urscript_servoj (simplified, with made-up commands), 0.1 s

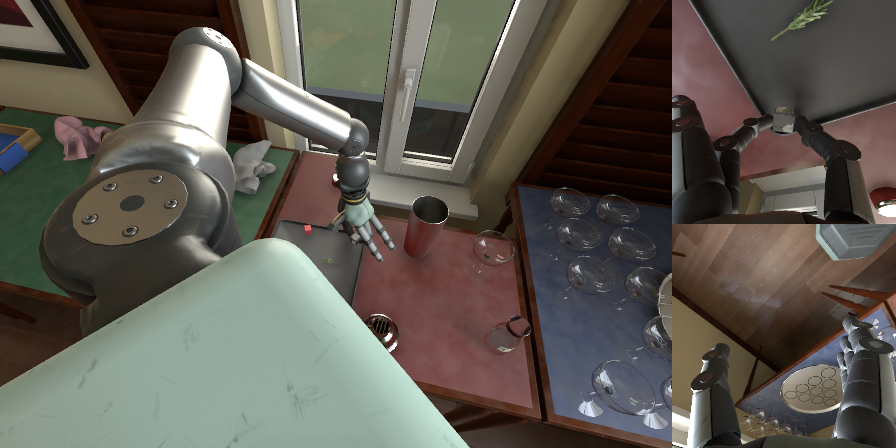R joints -11 123 0 102 -70 29 20, 424 -541 1082, 0 0 -100, 0 100 0, 126, tips 0 -75 145, 23 74 147, 0 74 147, -23 74 147. L joints 85 66 -122 96 -50 0 38, 444 409 767, 1 -12 -99, -16 98 -12, 21, tips 0 20 145, 23 -99 132, 0 -19 147, -23 -103 129. Torso joints 760. Base. Head 52 53. Camera 100 58 1478, 37 47 -80, 79 -62 0
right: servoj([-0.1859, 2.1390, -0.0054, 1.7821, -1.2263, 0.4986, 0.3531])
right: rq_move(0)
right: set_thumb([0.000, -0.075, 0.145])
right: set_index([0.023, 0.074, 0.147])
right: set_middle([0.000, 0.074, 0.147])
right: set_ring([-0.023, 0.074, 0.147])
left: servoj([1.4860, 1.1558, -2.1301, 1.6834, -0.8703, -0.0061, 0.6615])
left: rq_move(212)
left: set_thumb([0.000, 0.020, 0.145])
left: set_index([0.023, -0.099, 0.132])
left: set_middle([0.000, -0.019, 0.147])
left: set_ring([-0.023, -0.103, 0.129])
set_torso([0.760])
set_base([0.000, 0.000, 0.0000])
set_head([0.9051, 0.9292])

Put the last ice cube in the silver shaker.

right: servoj([-0.1818, 2.1379, -0.0078, 1.7838, -1.2273, 0.4978, 0.3525])
left: servoj([1.5571, 1.2017, -2.0961, 1.7497, -0.9670, -0.0016, 0.6807])
left: rq_move(246)
left: set_thumb([0.000, 0.014, 0.143])
left: set_index([0.023, -0.098, 0.133])
left: set_middle([0.000, -0.006, 0.142])
left: set_ring([-0.023, -0.097, 0.134])
set_base([0.000, 0.000, -0.0003])
